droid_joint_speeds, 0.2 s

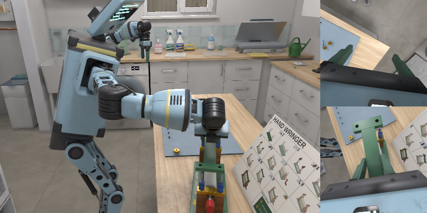R joints 87 95 -74 73 -49 82 -87, 375 -617 214, 29 53 -79, 87 -48 0, 40. L joints 122 63 -79 117 -73 108 -122, 388 304 335, 0 1 -100, 0 100 1, 110. Torso joints 472. Base. Camera -57 -1338 689, 29 88 -38, 95 -32 -1

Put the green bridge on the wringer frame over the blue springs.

[-0.02, -0.04, -0.01, -0.08, 0.01, 0.01, -0.06, 1.00, 0.00, 0.00, 0.00, 0.00, 0.00, 0.00, 0.00, 0.00, 0.000, 0.000, 0.000, 0.00]
